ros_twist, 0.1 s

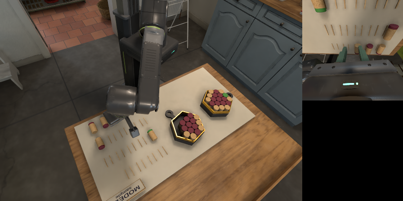R 309 -526 70, -26 13 -96, -25 -97 -6, 36. Base. Camera 565 -695 632, -32 45 -83, 77 63 4

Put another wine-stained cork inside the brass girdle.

twist: {linear: {x: -0.052, y: -0.045, z: -0.026}, angular: {x: 0.02, y: 0.62, z: -0.24}}
gripper: {position: 0.036}
cmd_vel: {linear: {x: 0.000, y: 0.000}, angular: {z: 0.00}}
